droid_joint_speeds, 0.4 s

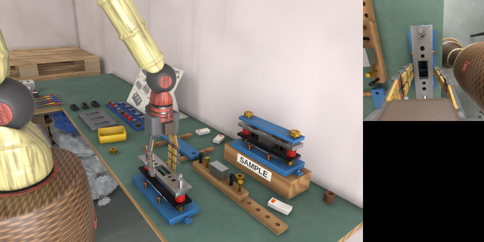R joints -3 -8 45 113 0 30 76, 414 19 112, 0 0 -100, -96 -29 0, 64. Torso joints 301. Base. Camera 248 -696 570, 28 88 -38, 96 -29 2

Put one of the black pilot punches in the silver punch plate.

[-0.13, 0.07, -0.18, -0.20, -0.01, 0.30, 0.14, 0.75, 0.000, 0.000, 0.000, 0.000]
